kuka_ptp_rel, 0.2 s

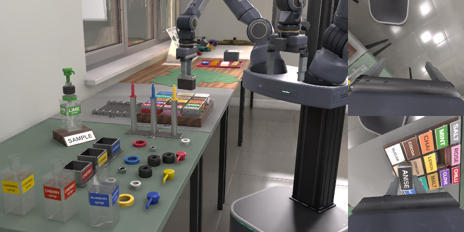R joints 53 26 42 117 -51 51 85, 376 -330 164, 0 0 -100, 90 44 0, 38. L joints -4 16 -2 109 -23 58 15, 409 237 259, 0 0 -100, 0 100 0, 110. Torso joints 530. Base. Camera 1390 1040 495, -54 -79 -29, -82 57 0

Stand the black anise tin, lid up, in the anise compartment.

R: PTP_REL {A1 -8.37, A2 6.98, A3 -0.32, A4 -7.35, A5 -1.72, A6 5.08, A7 -0.64}
R: GRIP(32.5)
